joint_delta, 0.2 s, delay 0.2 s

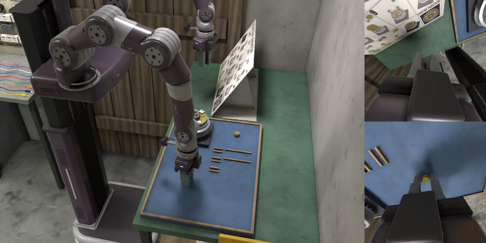R joints 9 56 35 82 -2 7 3, 417 -245 889, 0 0 -100, -17 -99 1, 29. L joints 10 23 35 104 0 18 -45, 388 247 1053, -1 0 -100, -57 -82 1, 22. Torso joints 902. Base. Camera 601 -1057 1849, -18 74 -65, 98 22 -2

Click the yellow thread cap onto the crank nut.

R500511500491498497502481 B500500500
